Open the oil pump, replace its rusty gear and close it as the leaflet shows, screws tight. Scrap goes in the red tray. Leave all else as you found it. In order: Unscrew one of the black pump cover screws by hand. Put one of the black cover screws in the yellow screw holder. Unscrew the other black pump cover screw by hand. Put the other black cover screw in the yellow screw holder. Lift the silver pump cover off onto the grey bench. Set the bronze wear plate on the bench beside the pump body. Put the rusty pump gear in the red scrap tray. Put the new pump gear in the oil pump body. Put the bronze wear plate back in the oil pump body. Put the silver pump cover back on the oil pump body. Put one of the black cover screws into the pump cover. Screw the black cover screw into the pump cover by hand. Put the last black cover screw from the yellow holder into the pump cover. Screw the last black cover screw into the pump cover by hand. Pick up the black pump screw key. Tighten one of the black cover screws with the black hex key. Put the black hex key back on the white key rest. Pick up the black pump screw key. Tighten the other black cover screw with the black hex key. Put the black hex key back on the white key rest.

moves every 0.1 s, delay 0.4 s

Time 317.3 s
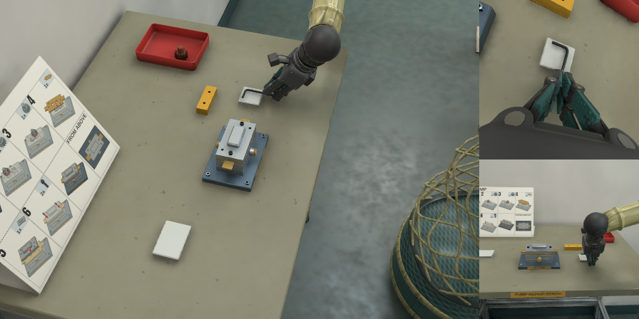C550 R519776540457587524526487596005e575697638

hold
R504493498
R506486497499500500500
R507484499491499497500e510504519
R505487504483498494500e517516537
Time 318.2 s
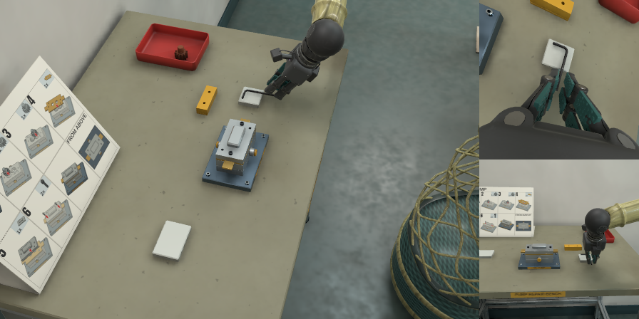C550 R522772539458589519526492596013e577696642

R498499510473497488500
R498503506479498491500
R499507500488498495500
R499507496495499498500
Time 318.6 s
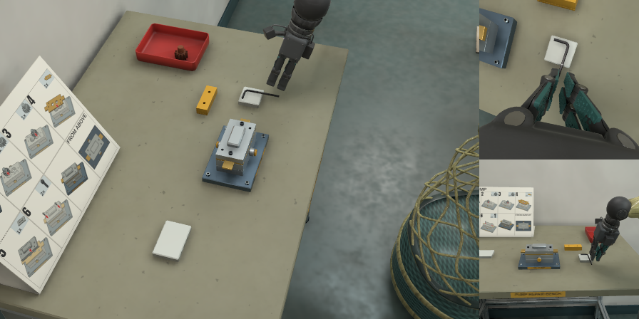C550 R522769544472594481522525594013e589708663

R499505496
R500503498
hold
hold
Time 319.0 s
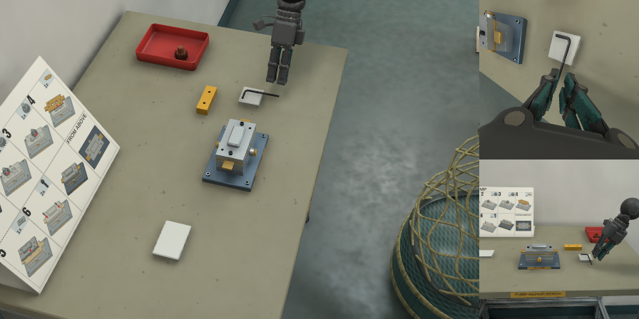C550 R521770547485587453523549584013e596719673

hold
hold
hold
R499505497
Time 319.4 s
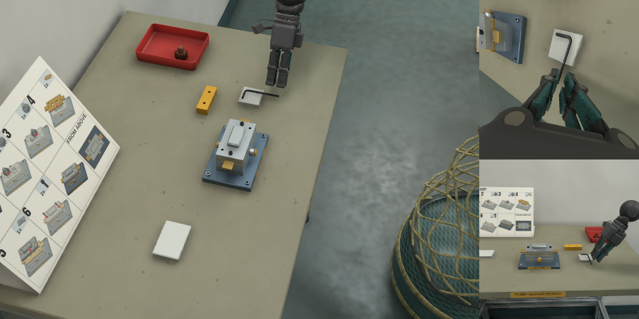C550 R521771546486587452524550583013e596720673

R498510494e494507495
R498513492
R498513492500499500500
R499511493
R499508495500500500500
R499504497
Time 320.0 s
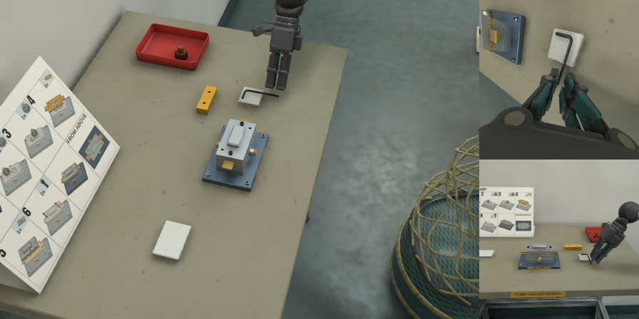C550 R521773545486587452524550583013e595721672

R500502498
hold
hold
R500499500500500500487
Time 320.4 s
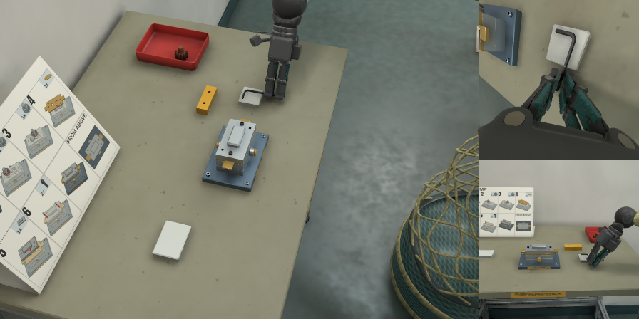C550 R520778542487587452523550583013e593723670

hold
hold
hold
hold
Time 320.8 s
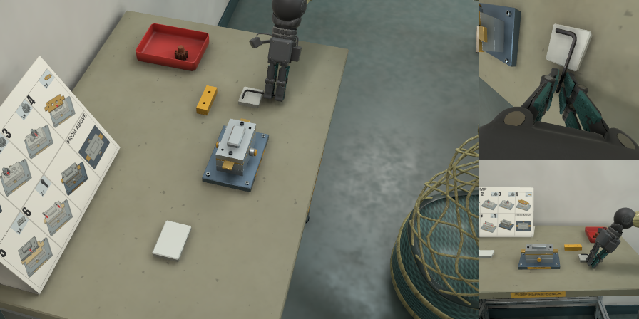C550 R520779541487587452523550583013e592723670

hold
R500497500
R500492500
R500487499
R500484498501499501500
R496483492503493508500
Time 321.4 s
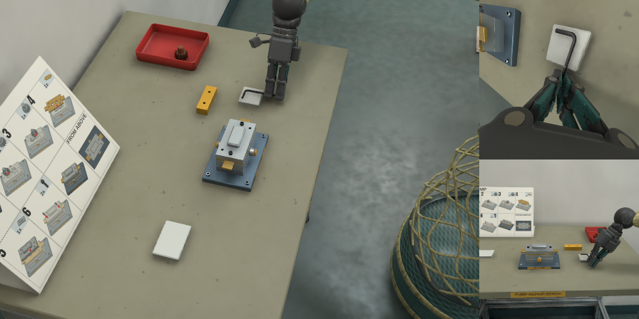C550 R520779542487587452523550583004e592723670

R491484485506487516500
R487486479509482522500
R486488476511479525500
R485489475512478526500e486490482
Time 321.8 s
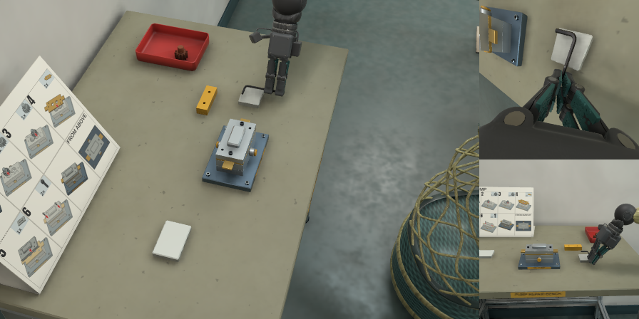C550 R520774541486587452523550584004e592721670

R485488475514478526500e485491480
R485489475516479525500e485486478
R486489475517479525500e486483476
R486488475519479525500e486482474
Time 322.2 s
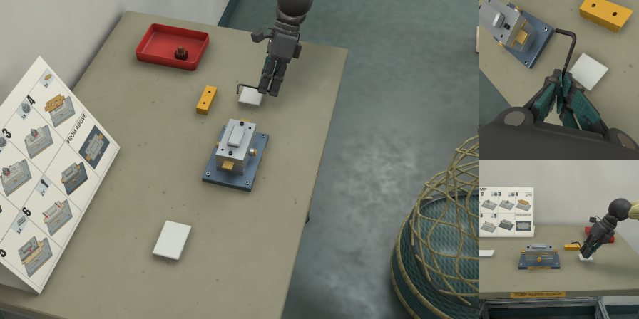C550 R515768533472586457486540590004e588715664

R485489475520480524500
R485489475521481523500
R485489475523482522500
R486488475524483521500
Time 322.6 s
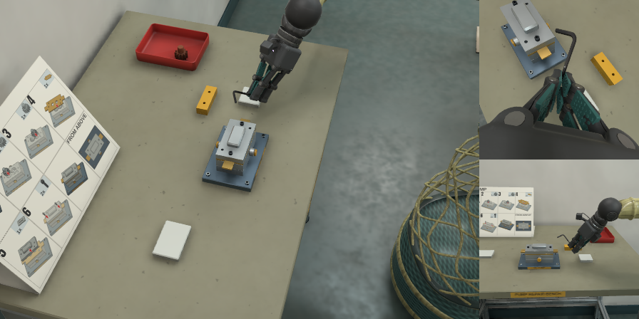C550 R508763523453581464447507585004e581710654

R486488475525483521500
R485488476527484521500e490477463
R485489476528485520500
R486489475528486518500
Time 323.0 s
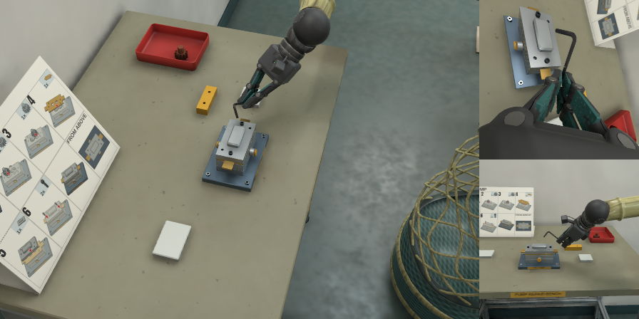C550 R501758512436572473431462561004e575701641

R487491478527488516500
R492498486518493511500
R497505494507497505500
R499506499502499501500
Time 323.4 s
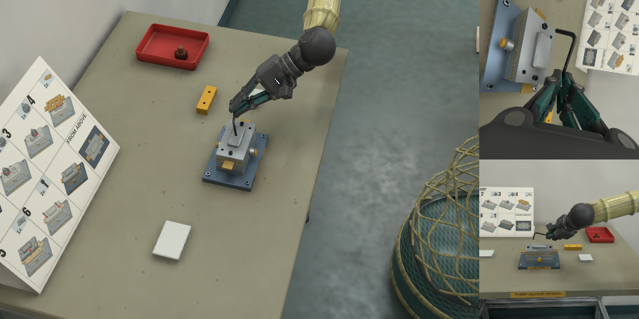C550 R495753502422559481438425521004e571690625

R499504500
hold
hold
hold
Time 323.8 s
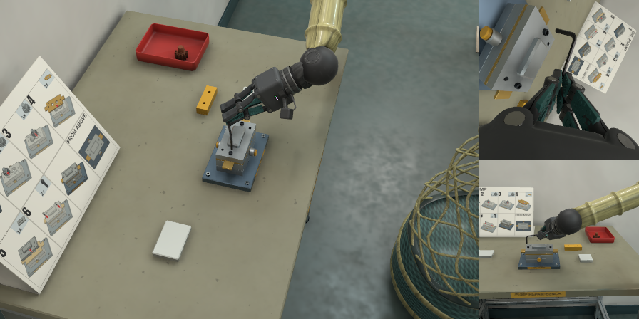C550 R491752495415550486450413493004e570683612

R500502502500500501500
R500504503
R499505503
R499504502501500500500
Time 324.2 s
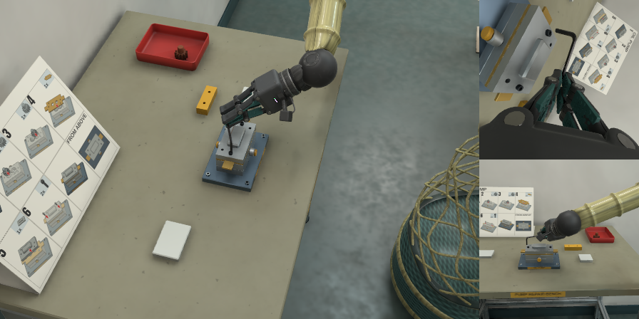C550 R491753495415550486450414492004e570684612

R500504500
R501503499
R500503500
R500503500
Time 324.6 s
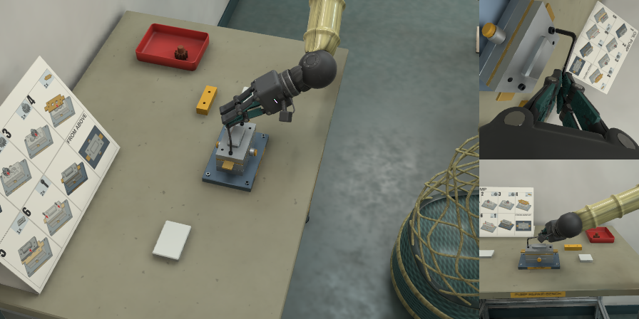C550 R490755496414550486451413492004e569685613

R502501500500502500500
R504500500500505500500
R508500499501511500500
R511500498501516500500e494499474
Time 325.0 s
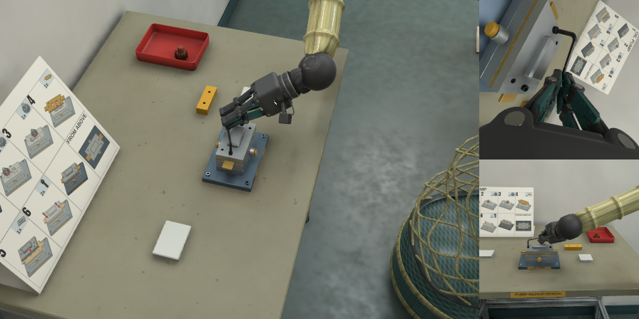C550 R490757496414550487451413492004e569685612

R513500497500519500500e494498468
R514501497500520499500e495496464
R515501495500522499500e494499460
R516500494500523499500
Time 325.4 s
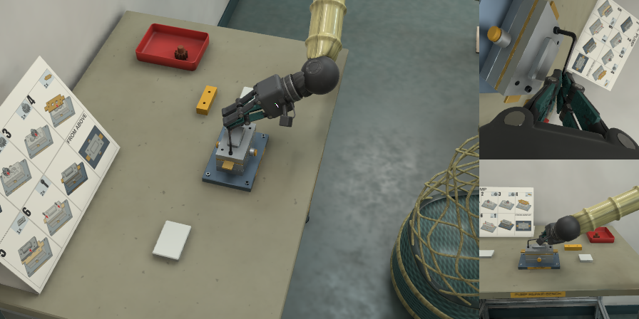C550 R492757496413549494451413496004e568685608

R515500492499522500500
R514500491499521500500
R514501490499522500500e502495454
R513501489499522500500e510483448
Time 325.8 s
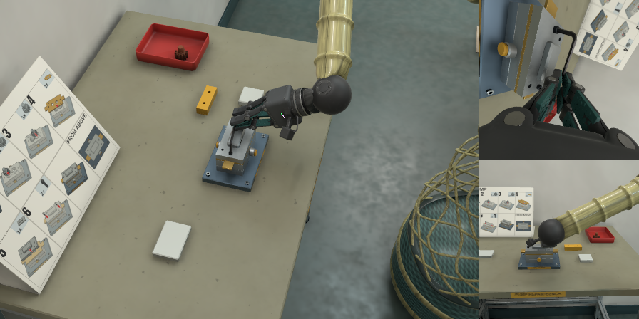C550 R498757496416549521452413511004e566684593

R513500487499522500500e514481445
R511500487499520500500e515484448
R510500487499517501500e514488455
R508500488499515501500e512492463
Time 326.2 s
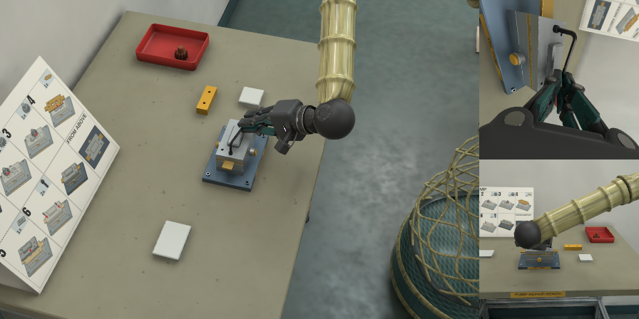C550 R503757493427549548458413526004e565684575

R505500491498509501500e508496478
R503500495
hold
hold
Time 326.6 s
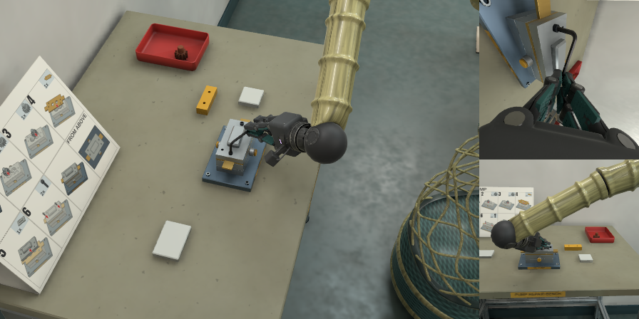C550 R507757489445549568467413536004e571677553

R501499497499497500500e503493501
R500499499499495500500e506488501
R499499500499494501500e508486501
R499499500499495501500e508487500
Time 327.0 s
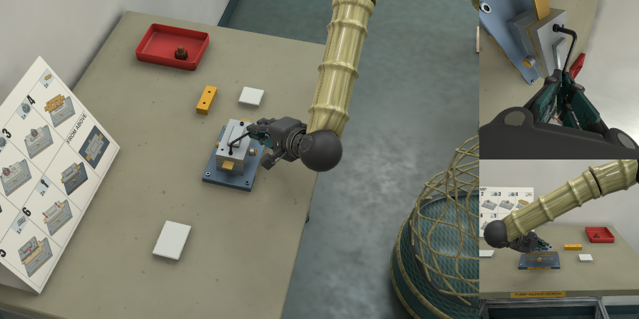C550 R508757487451549572471413539004e573676548

R499499500499496500500
R499499499499497500500
hold
hold
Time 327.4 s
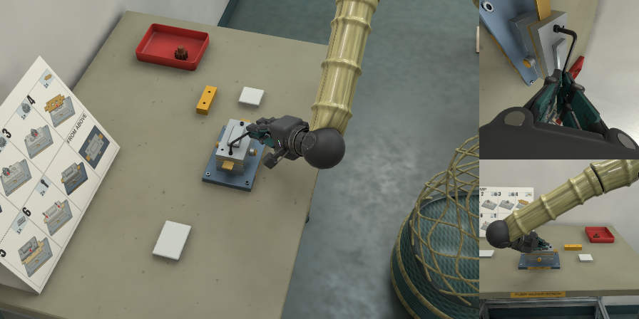C550 R508757488447549569469413538004e575672548

hold
R500498499
R500497499
R500495499
